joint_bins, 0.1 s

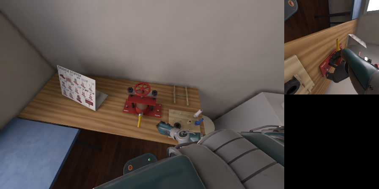R joints -24 66 -46 117 -43 -31 19, 282 -256 104, 60 -41 -69, 33 91 -25, 35, tips 15 21 124, 23 71 125, 6 72 125, -10 40 66, -21 39 60. Torso joints 899. Base. Camera 116 -30 839, 53 -18 -83, -33 -94 0

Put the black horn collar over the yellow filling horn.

128 128 128 128 128 128 128 94 128 128 128 128 128 128 128 128 128 128 128 128 128 128 128 128 121 114 131
